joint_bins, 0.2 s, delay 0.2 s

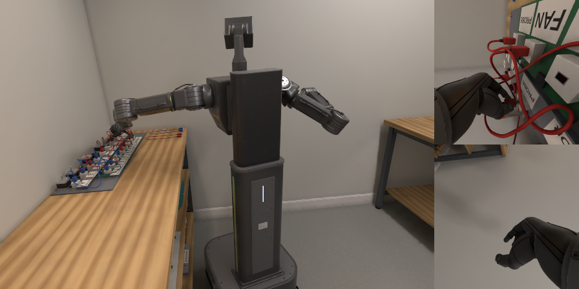R joints -49 38 61 133 68 -48 -58, 344 -497 137, 51 -52 -68, 78 61 12, 17, tips 13 19 104, 13 60 105, 5 36 62, -8 34 55, -18 33 50. L joints 72 74 -96 75 16 -27 33, 579 612 53, 23 70 -68, -97 21 -12, 0, tips 11 -32 103, 13 -51 105, 6 -38 53, -9 -36 47, -19 -35 43. Torso joints 687. Base. Camera -1012 463 526, 89 -29 -36, -33 -94 -6

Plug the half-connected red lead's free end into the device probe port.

128 128 128 128 128 128 128 51 128 128 128 128 128 128 128 128 128 128 128 128 128 128 128 128 128 128 128 128 128 128 1 128 128 128 128 128 128 128 128 128 128 128 128 128 128 128 128 128 128 128
